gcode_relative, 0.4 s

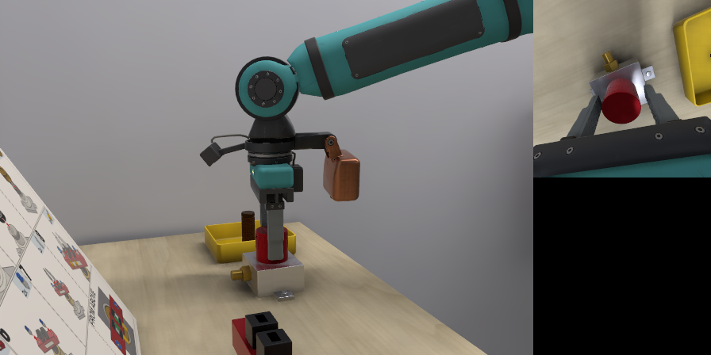R 410 -351 64, 0 0 -100, -53 -85 0, 64. Camera 873 198 301, -63 -75 -19, -77 64 -2

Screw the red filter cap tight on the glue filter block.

G91 G1 X-5.8 Y6.9 Z51.7 A0.1 B0.2 C0.1 S110.0
